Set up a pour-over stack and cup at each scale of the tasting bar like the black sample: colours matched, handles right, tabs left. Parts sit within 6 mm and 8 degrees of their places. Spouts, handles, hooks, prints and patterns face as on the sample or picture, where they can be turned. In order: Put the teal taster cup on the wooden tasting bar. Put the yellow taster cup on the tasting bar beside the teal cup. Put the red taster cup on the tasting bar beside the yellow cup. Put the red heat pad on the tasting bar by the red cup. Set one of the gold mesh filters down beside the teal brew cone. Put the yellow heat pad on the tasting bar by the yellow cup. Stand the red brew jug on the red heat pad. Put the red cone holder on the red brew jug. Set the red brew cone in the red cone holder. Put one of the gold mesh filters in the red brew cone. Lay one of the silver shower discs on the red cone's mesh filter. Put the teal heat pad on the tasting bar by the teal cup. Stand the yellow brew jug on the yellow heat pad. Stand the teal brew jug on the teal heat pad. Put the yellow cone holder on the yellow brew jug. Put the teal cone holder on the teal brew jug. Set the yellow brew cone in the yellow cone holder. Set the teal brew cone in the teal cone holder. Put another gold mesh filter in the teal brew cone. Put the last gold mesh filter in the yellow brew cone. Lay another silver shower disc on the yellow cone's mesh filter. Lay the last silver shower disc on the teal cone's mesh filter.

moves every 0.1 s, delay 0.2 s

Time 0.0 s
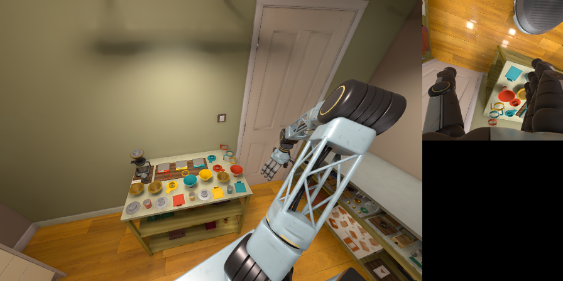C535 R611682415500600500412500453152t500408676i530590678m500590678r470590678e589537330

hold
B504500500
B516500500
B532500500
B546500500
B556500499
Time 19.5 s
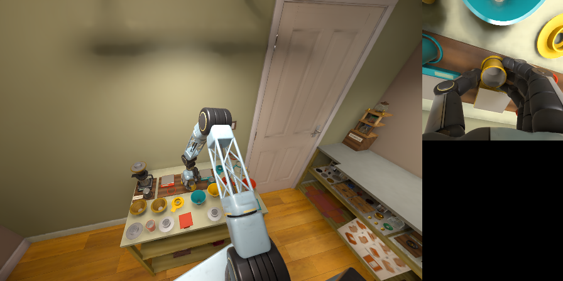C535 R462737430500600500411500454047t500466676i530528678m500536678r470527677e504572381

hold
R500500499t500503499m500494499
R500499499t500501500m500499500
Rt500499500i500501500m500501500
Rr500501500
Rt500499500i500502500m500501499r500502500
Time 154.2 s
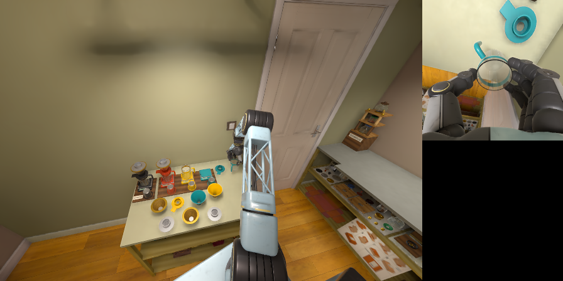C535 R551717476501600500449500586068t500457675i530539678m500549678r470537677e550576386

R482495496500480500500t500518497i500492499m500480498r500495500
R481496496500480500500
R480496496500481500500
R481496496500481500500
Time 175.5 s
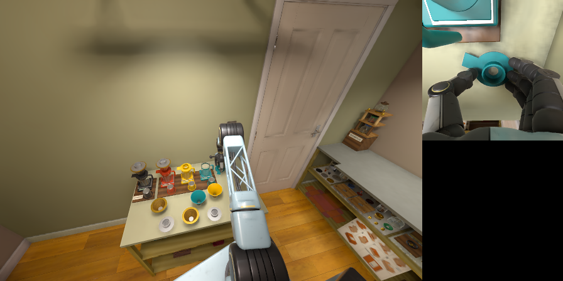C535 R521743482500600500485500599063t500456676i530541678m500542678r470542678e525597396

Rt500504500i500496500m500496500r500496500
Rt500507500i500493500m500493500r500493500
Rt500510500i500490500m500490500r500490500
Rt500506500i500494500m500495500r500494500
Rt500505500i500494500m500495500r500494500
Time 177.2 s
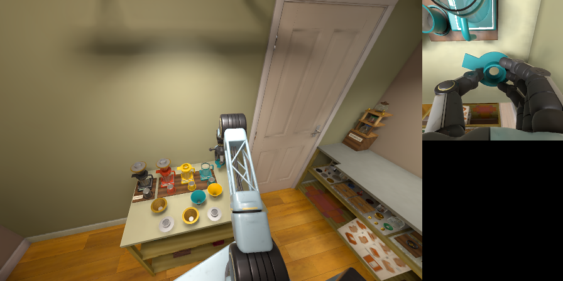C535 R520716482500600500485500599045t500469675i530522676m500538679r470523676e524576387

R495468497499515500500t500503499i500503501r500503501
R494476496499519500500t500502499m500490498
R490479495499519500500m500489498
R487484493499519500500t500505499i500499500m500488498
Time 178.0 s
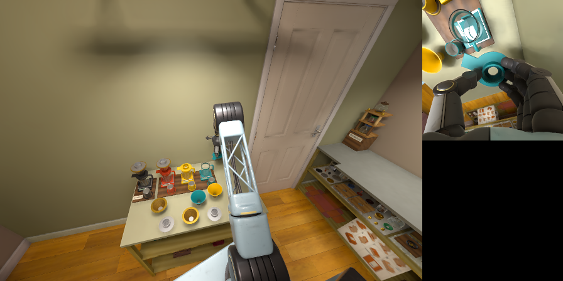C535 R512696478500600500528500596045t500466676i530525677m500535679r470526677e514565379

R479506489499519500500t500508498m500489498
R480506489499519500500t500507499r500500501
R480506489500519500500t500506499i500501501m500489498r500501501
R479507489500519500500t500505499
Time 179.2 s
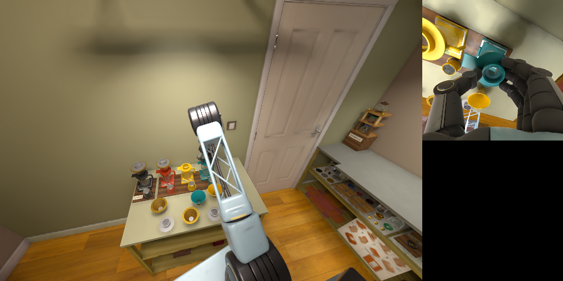C535 R488706465500600500583500555046t500466676i530526677m500535679r470527678e493565374

hold
Rt500508498
R500500499
R501500498501501500500
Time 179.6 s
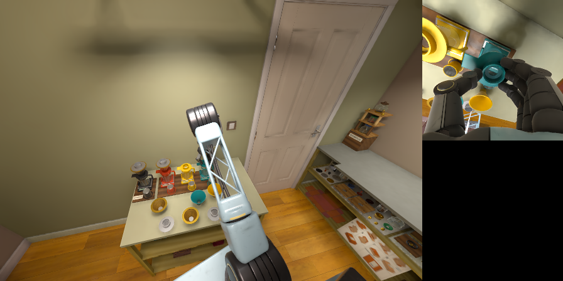C535 R487707464500600500583500555045t500467676i530524677m500536679r470525677e493566374

R501501498503501499500
R501503498
R500506499
R501507500
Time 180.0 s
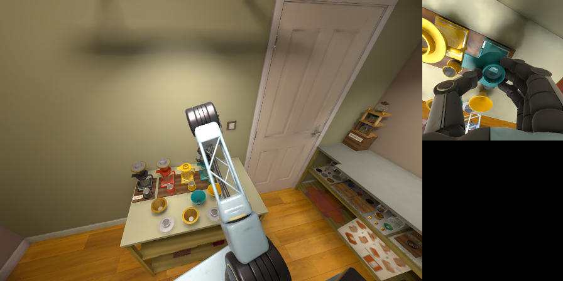C535 R488708464501600503584498555045t500467676i530524677m500536679r470524677e492565373

R501506501
R500505500
R500505500
R500506500
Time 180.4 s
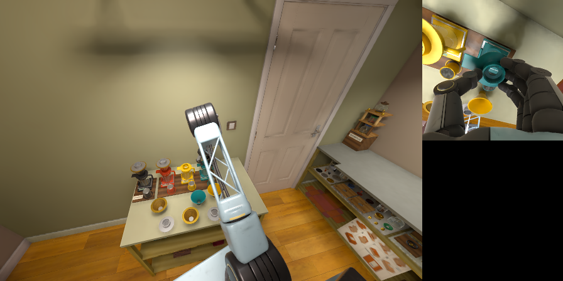C535 R488710464501600503584498555045t500467676i530524677m500536679r470524677e492566374

R500500500
hold
hold
hold
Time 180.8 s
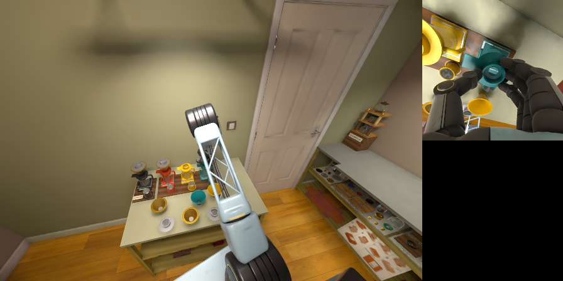C535 R488711464501600503584498555045t500467675i530524677m500536678r470524677e492566374

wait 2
R500499499t500506499m500490498
Rt500502499m500496499
Rt500499500m500501500
Ri500501500r500501500
Ri500502500m500501500r500502500
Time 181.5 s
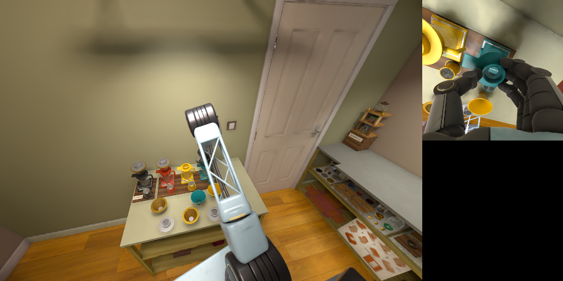C535 R488711464501600503584498555048t500465676i530524677m500537678r470525677e492566374

R501497500t500499500
R501487499t500497500i500503500m500502500r500503500
R502476496t500493500i500509501m500506500r500509501
R507475480500495500500t500490500i500515501m500509500r500514501
R514485463500490500500t500488500i500517501m500510500r500516501
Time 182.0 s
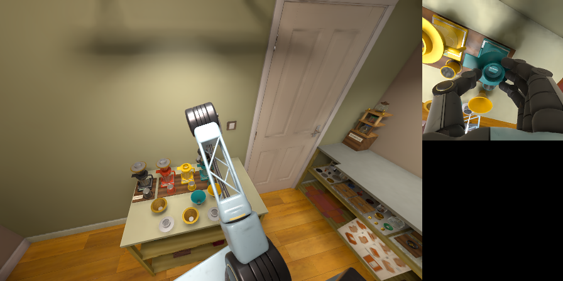C535 R488706463501600503584498555053t500463676i530528677m500540678r470529677e492563371

R518499452499485499500t500488500i500516500m500511499r500515500
R519508450499483499500t500488500i500514500m500511499r500514500
R517516450499481499500t500488500i500513500m500511500r500513500
R518518451499481500500t500488500i500512500m500511500r500512500
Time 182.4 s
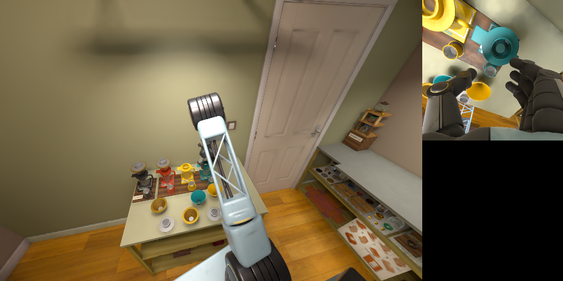C535 R494704446501600503572497569079t500450676i530547678m500552678r470547678e497551364

R519520451499481500500t500487500i500512500m500511500r500512500
R518521452499481500500t500487500i500511500m500512500r500512500
R517522454499481499500t500487500i500511500m500512500r500512500
R516522458499483499500t500489500i500510500m500510500r500510500
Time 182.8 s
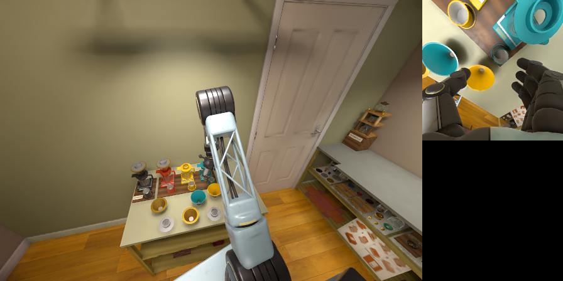C535 R502712426500600503551498586107t500436676i530562678m500566678r470562678e505546361

R512521468499486499500t500494500m500505500
R508518479499490500500m500501500
R504511490499495500500m500498500
R501504497500498500500
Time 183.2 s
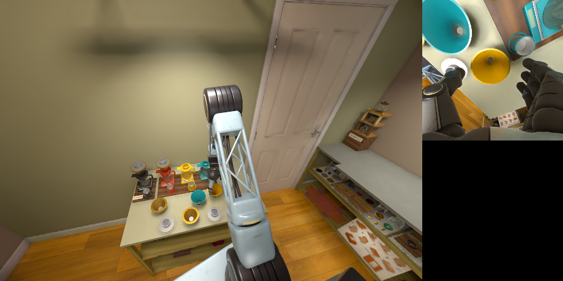C535 R507720413501600502532498595124t500427676i530571678m500575678r470571678e510546362

Rm500498500
hold
hold
R501508500500497500500
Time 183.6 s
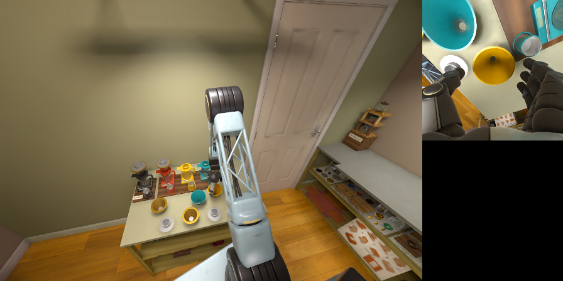C535 R507721412501600502530498595123t500426676i530572678m500573678r470572678e511546363

R501516500500494500500
R501522501499493500500
R501519502500495500500
R500512500
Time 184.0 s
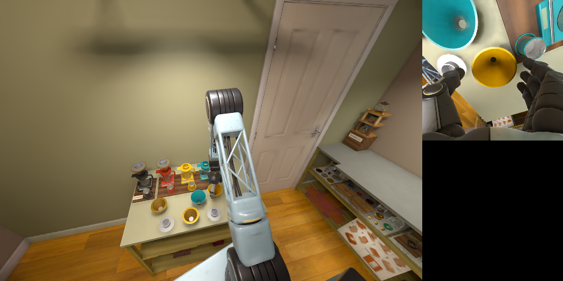C535 R507725412501600502525498597123t500426676i530572678m500573678r470572678e511548365

hold
hold
R500500500
hold
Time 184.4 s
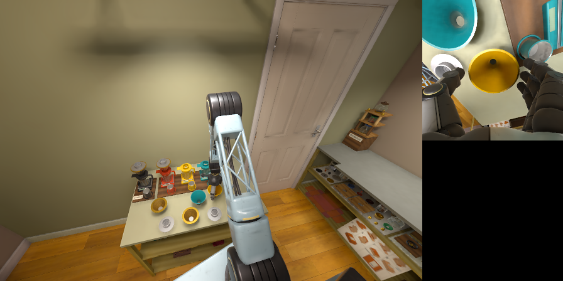C535 R507729412500600502522498598123t500426676i530572678m500573678r470572678e511552369

Rt500510501m500488502
hold
Rm500490501
Rt500507500m500491500
Rt500507500m500491500
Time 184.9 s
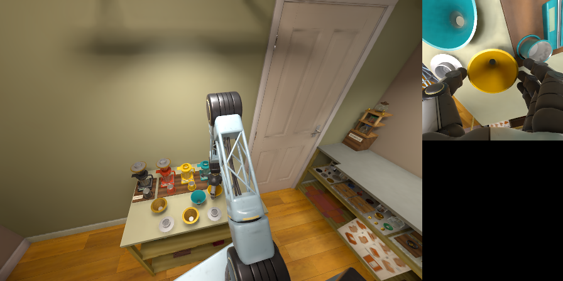C535 R507729412500600502522498598107t500434677i530572678m500564680r470572678e511552369

Rt500508500
Rt500509500
Rt500510500
Rt500511500
Rt500512500
hold
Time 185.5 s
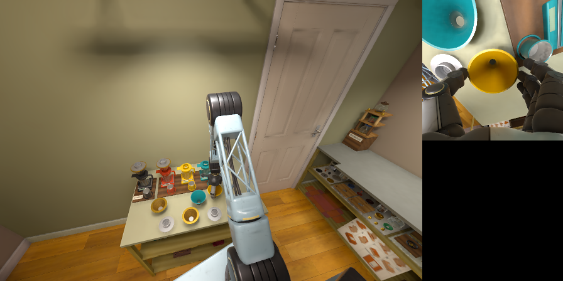C535 R507730412500600502522498598105t500436676i530572678m500565679r470572678e511552369

hold
R498485502
R494470504
R485456510
